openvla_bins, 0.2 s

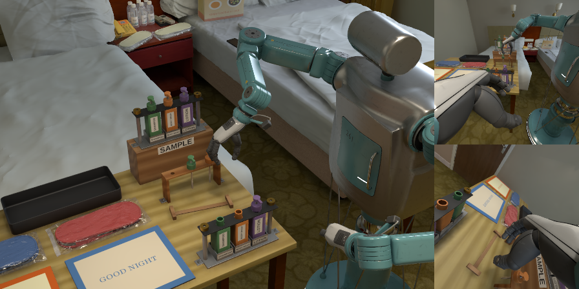R 27 43 1737, 1 83 56, -95 18 -25, 41, tips 15 19 125, 24 75 126, 7 75 125. L 324 241 1358, 39 33 86, 81 32 -49, 58, tips 15 -10 124, 24 -83 125, 7 -83 125. Base. Camera 1220, -1 -83 -56

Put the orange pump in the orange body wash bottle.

113 112 157 129 126 127 111 128 128 128 128 128 128 128 128 128 128 128 128 128 128 128 155 128 128 128 128 128 128 128 128 128 128 128 128
